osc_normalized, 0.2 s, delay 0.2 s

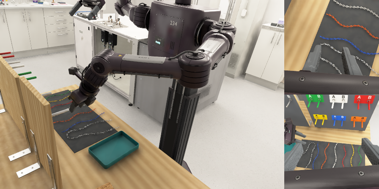R 387 -315 464, 78 18 -60, 21 -98 -1, 110. L 550 -84 145, 16 -51 -84, -96 -28 -1, 38. Base. Camera 870 604 635, -62 -61 -49, -73 67 9

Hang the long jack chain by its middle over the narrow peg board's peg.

[0.000, 0.000, 0.000, 0.000, 0.000, 0.000, -1.00, 0.068, 0.001, -0.188, 0.014, 0.004, 0.049, 0.36, 0.000, 0.000, 0.000]
